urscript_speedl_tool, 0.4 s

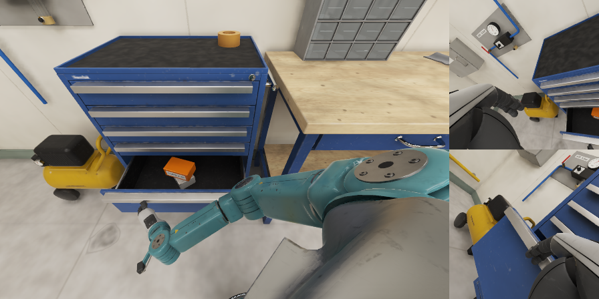R -287 646 240, -24 91 34, -63 -41 66, 96, tips 15 -16 121, 21 110 122, 4 110 124. L -202 -122 150, 0 100 0, 71 0 -71, 96, tips 15 12 123, 21 -106 124, 4 -106 125. Head -45 46. Camera 789, 0 72 70, 100 0 0

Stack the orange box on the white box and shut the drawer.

speedl(in_tool([-0.143, 0.142, 0.073, 0.00, 0.00, 0.00]), a=5) # right
rq_move(0) # right
set_thumb([0.000, 0.000, 0.000]) # right
set_index([0.000, 0.000, 0.000]) # right
set_middle([0.000, 0.000, 0.000]) # right
speedl(in_tool([0.000, 0.000, 0.000, 0.00, 0.00, 0.00]), a=5) # left
rq_move(0) # left
set_thumb([0.000, 0.000, 0.000]) # left
set_index([0.000, 0.000, 0.000]) # left
set_middle([0.000, 0.000, 0.000]) # left
set_head([0.00, 0.00])
